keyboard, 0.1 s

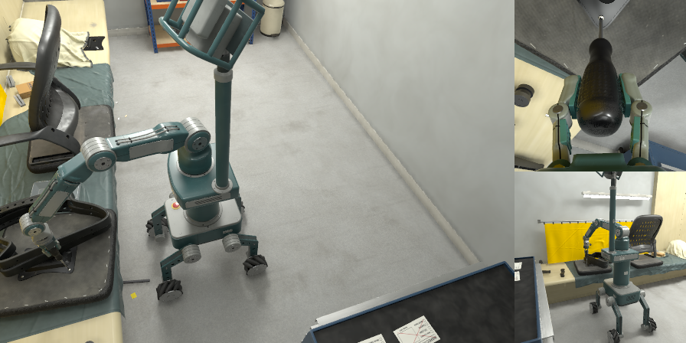R -716 1308 651, 0 100 1, 59 0 80, 31. Base. Camera 1569, 7 75 65, 100 -9 0

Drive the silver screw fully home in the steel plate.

> a2 w1 e12 x31
